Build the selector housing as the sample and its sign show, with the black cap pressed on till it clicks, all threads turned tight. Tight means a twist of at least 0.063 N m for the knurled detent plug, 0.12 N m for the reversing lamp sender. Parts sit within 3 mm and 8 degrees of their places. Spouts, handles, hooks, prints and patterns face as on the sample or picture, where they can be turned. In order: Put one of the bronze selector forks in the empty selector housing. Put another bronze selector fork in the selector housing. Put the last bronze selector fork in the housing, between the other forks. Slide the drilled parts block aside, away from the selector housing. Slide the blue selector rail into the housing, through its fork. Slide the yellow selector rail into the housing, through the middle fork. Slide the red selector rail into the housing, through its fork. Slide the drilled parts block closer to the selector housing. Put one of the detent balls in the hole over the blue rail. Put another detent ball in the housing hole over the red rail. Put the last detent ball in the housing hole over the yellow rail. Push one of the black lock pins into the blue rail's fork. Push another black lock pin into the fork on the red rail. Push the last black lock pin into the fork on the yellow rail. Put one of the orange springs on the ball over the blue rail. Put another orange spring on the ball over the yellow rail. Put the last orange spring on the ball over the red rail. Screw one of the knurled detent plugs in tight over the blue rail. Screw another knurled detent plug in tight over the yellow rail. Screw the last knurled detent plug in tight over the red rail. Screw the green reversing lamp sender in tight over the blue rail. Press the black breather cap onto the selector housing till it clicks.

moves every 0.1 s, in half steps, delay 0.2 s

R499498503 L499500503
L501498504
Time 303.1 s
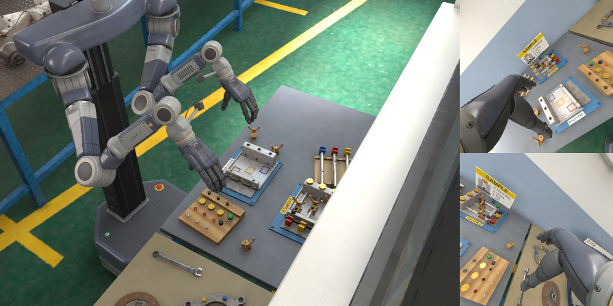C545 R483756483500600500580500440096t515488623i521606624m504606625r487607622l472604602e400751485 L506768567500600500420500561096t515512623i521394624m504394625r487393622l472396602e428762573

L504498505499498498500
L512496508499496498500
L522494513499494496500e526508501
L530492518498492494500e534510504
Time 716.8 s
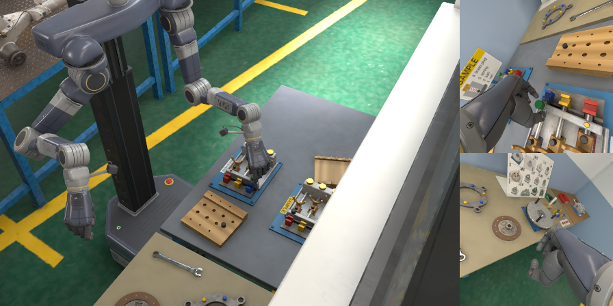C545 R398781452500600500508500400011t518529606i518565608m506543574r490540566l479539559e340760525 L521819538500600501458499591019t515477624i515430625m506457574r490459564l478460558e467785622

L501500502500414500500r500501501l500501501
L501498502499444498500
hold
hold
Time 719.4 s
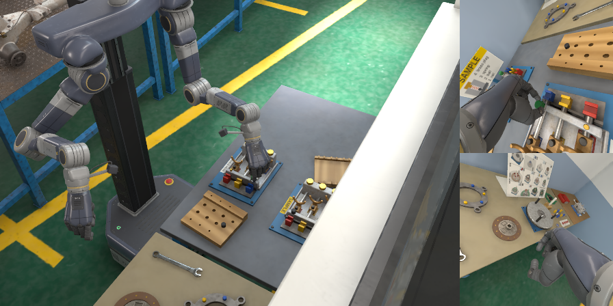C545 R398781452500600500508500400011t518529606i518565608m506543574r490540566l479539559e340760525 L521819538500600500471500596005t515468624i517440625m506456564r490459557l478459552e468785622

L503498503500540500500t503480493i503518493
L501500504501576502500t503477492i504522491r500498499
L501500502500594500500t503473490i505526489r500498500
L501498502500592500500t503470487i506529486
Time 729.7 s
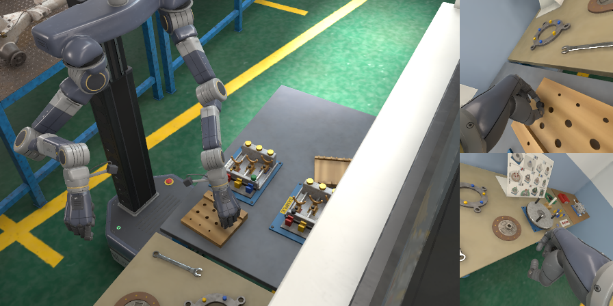C545 R398781452500600500508500400011t518529606i518565608m506543574r490540566l479539559e340760525 L494827491500600500461500592006t515469624i516442625m507456573r490460565l479461559e484765594

L500486504m500500497r500500497l501499497
L501474508m500500497r500500497
L502462523500502500500m500500497r500500497l500500498
L505456543m500500497r500499497l500500498
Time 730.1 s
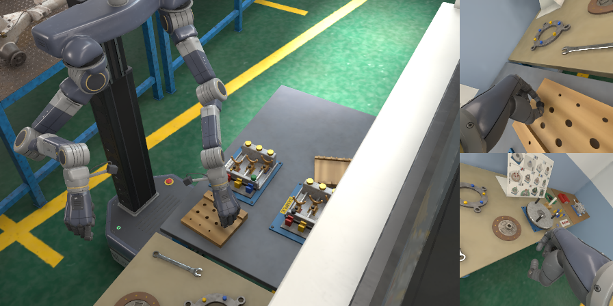C545 R398781452500600500508500400011t518529606i518565608m506543574r490540566l479539559e340760525 L494825492500600500461500592004t515468624i516442625m507456569r490460561l479460555e484766595

L508458567500504500500e524530564
L510466588m500500497r500499498l500499498
L510478601501504502500
L511486603501506502500
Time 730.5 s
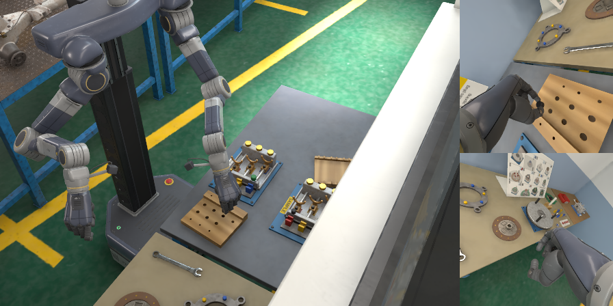C545 R398781452500600500508500400011t518529606i518565608m506543574r490540566l479539559e340760525 L495817502500600499463501593004t515468624i516442625m507456566r490459558l479460553e488770604

L511492603500506500500m500499498r499499499l500499499
L511494603502506499500
L511496603502506499500
L511498603502506499500t503484495r500498499l500499500
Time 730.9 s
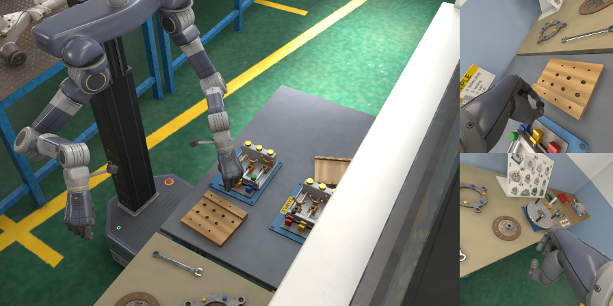C545 R398781452500600500508500400011t518529606i518565608m506543574r490540566l479539559e340760525 L497814524500600499466501594005t515468624i516442625m507455563r490459557l478459551e484780623

L511506596503506501500
L510510584
L506514555500504500500
L502514529
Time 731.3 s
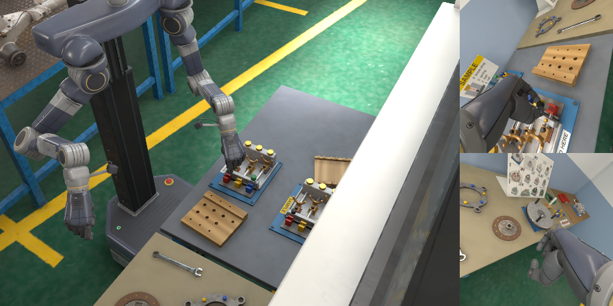C545 R398781452500600500508500400011t518529606i518565608m506543574r490540566l479539559e340760525 L500814545500600499470500595005t516468624i516442625m507455563r490457556l478458551e470787638

L503510514
L502506506
hold
hold
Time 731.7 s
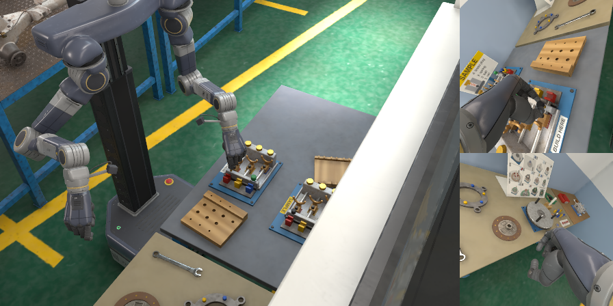C545 R398781452500600500508500400011t518529606i518565608m506543574r490540566l479539559e340760525 L501816551500600499472501596005t516468624i516442625m507455563r490457556l478458551e460788642

hold
L499500503t503476491i504522490
L501504502t503473489i504525488
L501508502499500498500t503473489i505526488
L501510504t503473489
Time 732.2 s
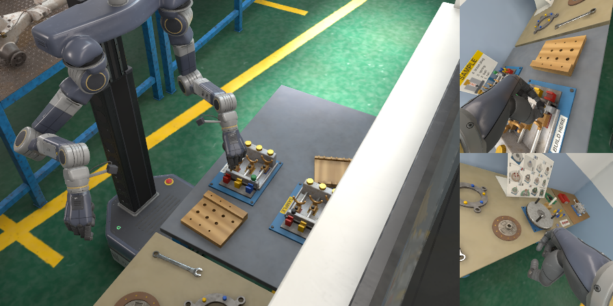C545 R398781452500600500508500400011t518529606i518565608m506543574r490540566l479539559e340760525 L501817551500600499471501596005t516468624i516442625m507455563r490457556l478458551e460788642

L501512504
L501512502
L499510503
L499510503
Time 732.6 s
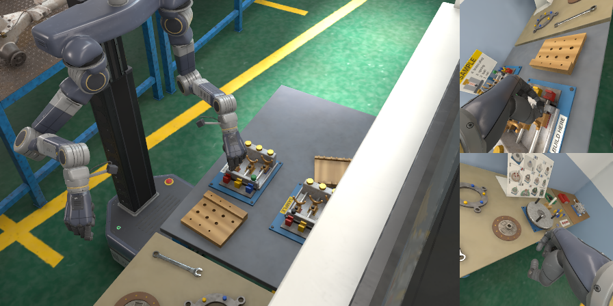C545 R398781452500600500508500400011t518529606i518565608m506543574r490540566l479539559e340760525 L501819551501600499471501596004t516467624i516442625m507455563r490457556l478458551e459788642

L501510502
L501510502
L499514503
L499518503
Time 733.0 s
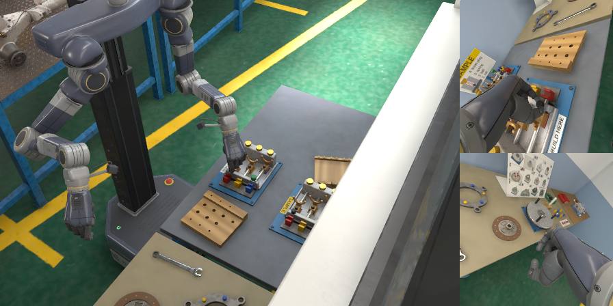C545 R398781452500600500508500400011t518529606i518565608m506543574r490540566l479539559e340760525 L501821551501600499471501596004t516467624i516442625m507455563r490457556l478458551e458788642

L499520503
L499524503
L499528503
L499530503
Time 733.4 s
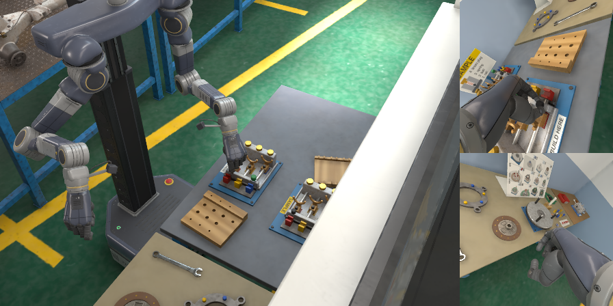C545 R397781452500600500508500400011t518529606i518565608m506543574r490540566l479539559e340760525 L501822551501600498471502596004t516468624i516443625m507455563r490457556l478458551e458788642

L501500502503500501500
hold
Lt502473489i505527487
hold
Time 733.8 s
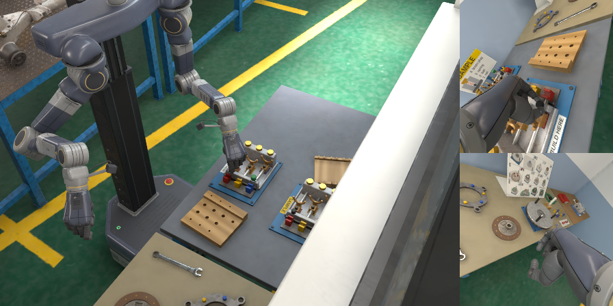C545 R397781452500600500508500400011t518529606i518565608m506543574r490540566l479539559e340760525 L501822551502600498471502596004t516468624i516443625m507455563r490457556l478458551e458788642

hold
L501504502
L500502504
L500496504
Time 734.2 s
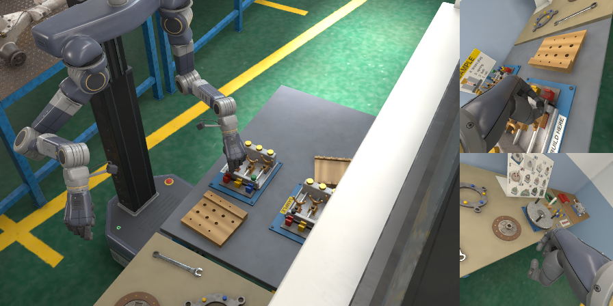C545 R397781452500600500508500400011t518529606i518565608m506543574r490540566l479539559e340760525 L501822550501600499471502596004t515468624i516443625m507455562r490457556l478458551e458788642

L499492503
hold
L499494503500500500500
hold
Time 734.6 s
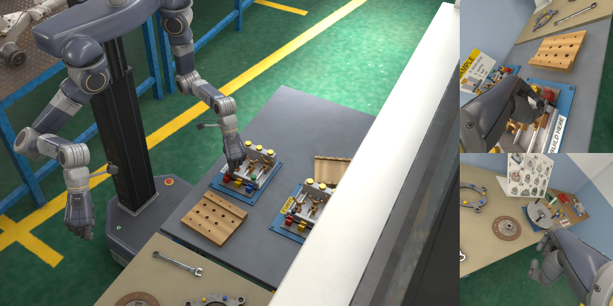C545 R398781452500600500508500400011t518529606i518565608m506543574r490540566l479539559e340760525 L501821550501600499471501596004t515468624i516443625m507455562r490457556l478458551e458788642

hold
Lt502483494i503517493
L500494504t500497499i500503499
Lt500501500i500499500
L499492503t500503500i500498500
L499484503t500503500i500498500
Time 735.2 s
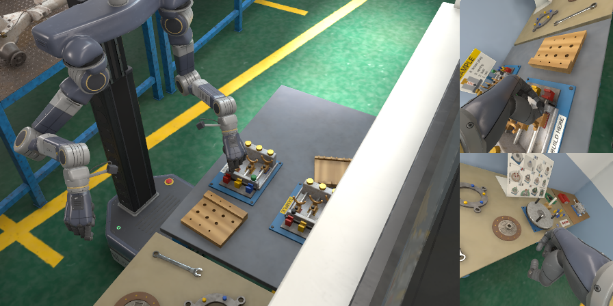C545 R398781452500600500508500400011t518529606i518565608m506543574r490540566l479539559e340760525 L501821551501600499471501596006t515469624i516441626m507455563r490457556l478458551e458788642

L499474503t500501500i500501500
L501456502t500506500i499492500m500500502r500501502l500501501
L501438502t500514500i499484500m500503504r500503503l501502505
L500422506t500519500i499478500m500501504r500501505l500501503
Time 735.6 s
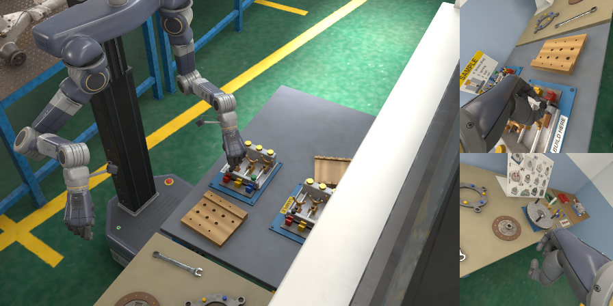C545 R398781452500600500508500400011t518529606i518565608m506543574r490540566l479539559e340760525 L501817551501600499471501596010t515471624i516440626m507455563r490457556l478458551e459788642

L501414515t500514500i500484500m499501507r500501503l501501505
L506420534m499500506l501501504
L510430556m500500506r500500502
L514444576r500500502l500501502
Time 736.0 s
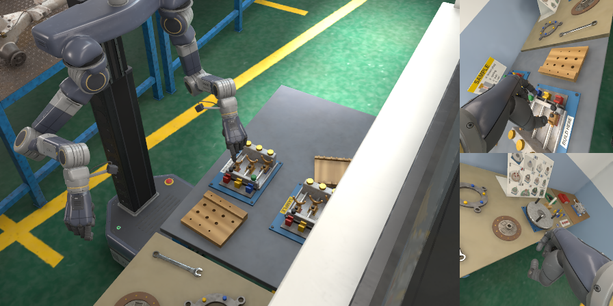C545 R398781452500600500508500400011t518529606i518565608m506543574r490540566l479539559e340760525 L501799553501600499471501596038t515490624i515417626m506457569r490459561l478460556e467787640

L515454586m500500502r500500502
L515468584r500500502l500500501
L513482574r500500502
L509498552r500500502
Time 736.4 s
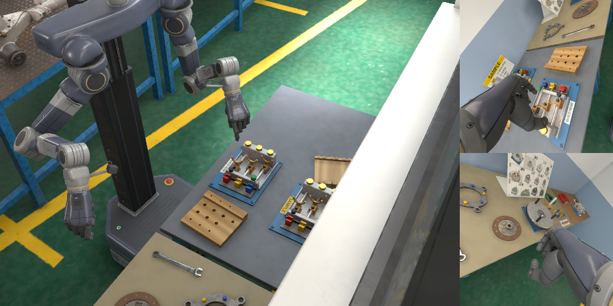C545 R398781452500600500508500400011t518529606i518565608m506543574r490540566l479539559e340760525 L504788569501600499471502596040t515491624i515416626m506457574r490459563l478461559e466787641

L504510528r500500502
L500512513
L502506506
hold
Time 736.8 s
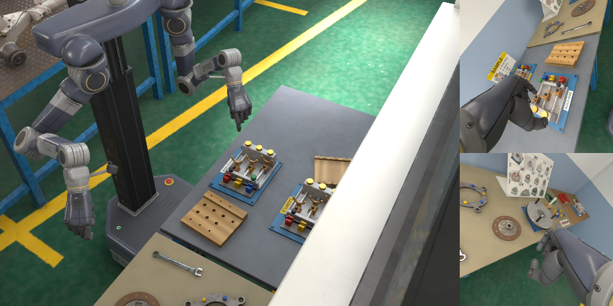C545 R398781452500600500508500400011t518529606i518565608m506543574r490540566l479539559e340760525 L506788578501600499471501596040t515491624i515416626m506457574r490459566l478461559e460788642

hold
hold
hold
hold
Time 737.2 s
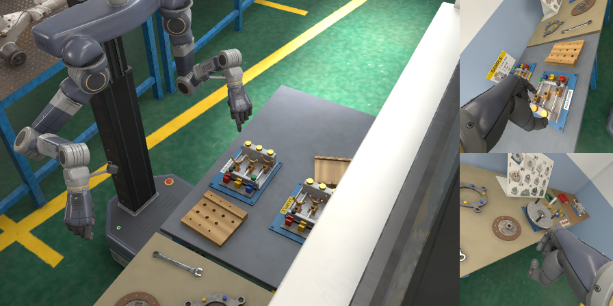C545 R398781452500600500508500400011t518529606i518565608m506543574r490540566l479539559e340760525 L506788578501600499471501596040t515491624i515416626m506457574r490459566l478461559e459788642

hold
hold
hold
hold
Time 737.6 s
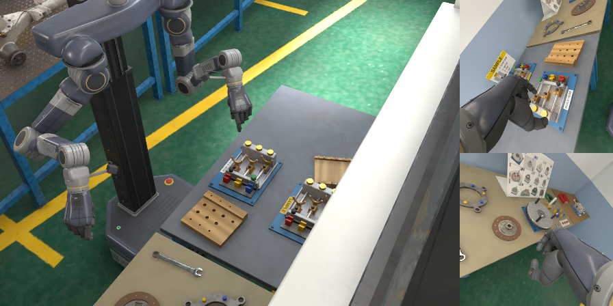C545 R398781452500600500508500400011t518529606i518565608m506543574r490540566l479539559e340760525 L506788578501600499471501596040t515491624i515416626m506457574r490459566l478461559e459788642

hold
hold
hold
hold
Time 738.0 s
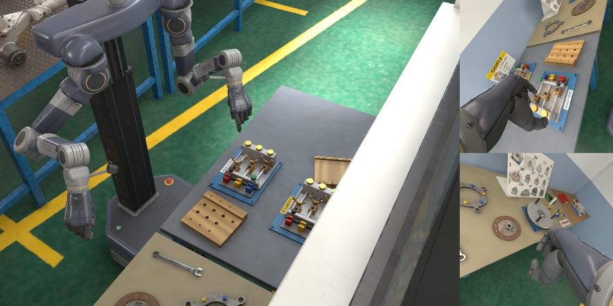C545 R398781452500600500508500400011t518529606i518565608m506543574r490540566l479539559e340760525 L506788578501600499471501596040t515491624i515416626m506457574r490459566l478461559e459788642

done
